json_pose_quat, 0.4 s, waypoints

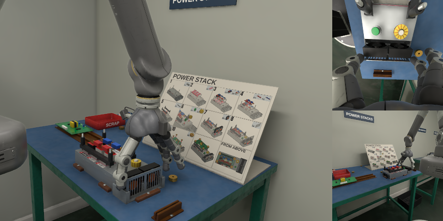R 399 -201 66, 1 0 -100, 97 -25 1, 130, tips 0 -77 176, 30 104 171, 0 76 179, -30 106 171. Base. Camera -133 -564 391, 84 49 -24, 52 -85 6
{"arm": {"position": [0.399, -0.201, 0.066], "rotation": [0.004, 0.789, 0.614, 0.003], "gripper": 0.130, "thumb": [0.000, -0.077, 0.176], "index": [0.030, 0.104, 0.171], "middle": [0.000, 0.076, 0.179], "ring": [-0.030, 0.106, 0.171]}, "base": [0.000, 0.000, 0.000]}

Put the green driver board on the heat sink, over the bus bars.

{"arm": {"position": [0.399, -0.201, 0.068], "gripper": 0.134, "thumb": [0.000, -0.080, 0.176], "index": [0.030, 0.124, 0.157], "middle": [0.000, 0.077, 0.178], "ring": [-0.030, 0.123, 0.158]}}
